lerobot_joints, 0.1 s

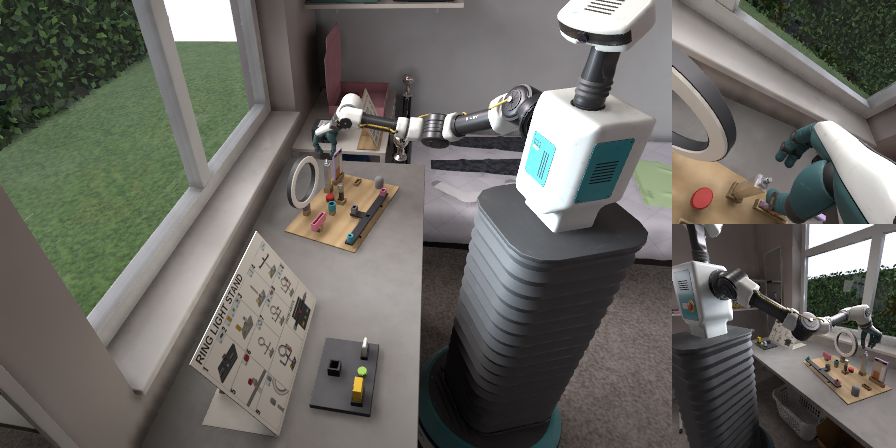R joints 29 50 63 32 -64 19, 481 -677 194, 0 0 -100, 79 -62 0, 34, tips 15 22 124, 24 71 125, 6 72 125, -10 41 66, -21 39 60. Torso joints 451. Base. Camera 679 764 1002, -12 -77 -63, -98 19 -4
{"j1.pos": 28.6, "j2.pos": 50.2, "j3.pos": 62.5, "j4.pos": 31.6, "j5.pos": -64.1, "j6.pos": 18.7, "grip.pos": 35, "thumb_x.pos": 15.3, "thumb_y.pos": 22.4, "thumb_z.pos": 124.3, "index_x.pos": 23.6, "index_y.pos": 71.2, "index_z.pos": 125.0, "middle_x.pos": 6.3, "middle_y.pos": 71.7, "middle_z.pos": 125.4, "ring_x.pos": -9.8, "ring_y.pos": 40.6, "ring_z.pos": 66.3, "little_x.pos": -21.3, "little_y.pos": 38.6, "little_z.pos": 59.9, "t1.pos": 450.8, "forward.pos": 0.0, "left.pos": 0.0, "turn_left.pos": 0.0}

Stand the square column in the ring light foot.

{"j1.pos": 28.8, "j2.pos": 48.8, "j3.pos": 60.0, "j4.pos": 31.0, "j5.pos": -61.8, "j6.pos": 17.4, "grip.pos": 35, "thumb_x.pos": 15.3, "thumb_y.pos": 22.6, "thumb_z.pos": 124.2, "index_x.pos": 23.6, "index_y.pos": 71.1, "index_z.pos": 125.0, "middle_x.pos": 6.6, "middle_y.pos": 72.5, "middle_z.pos": 125.6, "ring_x.pos": -9.9, "ring_y.pos": 40.7, "ring_z.pos": 66.0, "little_x.pos": -21.1, "little_y.pos": 38.6, "little_z.pos": 60.0, "t1.pos": 450.8, "forward.pos": -0.1, "left.pos": -0.1, "turn_left.pos": 0.0}
